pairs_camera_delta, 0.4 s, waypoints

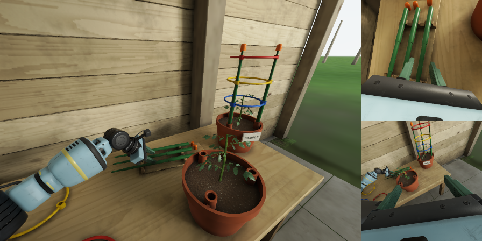R 401 8 -59, -12 -1 99, 99 -8 12, 110. L -134 173 629, 48 52 71, 27 68 -68, 40. Base. Head 6 26. Camera 1183, 0 -90 -44

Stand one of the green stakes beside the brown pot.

R: position x=+0 y=+0 z=+0 | L: position x=+0 y=+41 z=+38 rotation rx=+0.5 ry=-0.7 rz=+0.2 | base forward=+0 left=+0 turn_left=+0.0
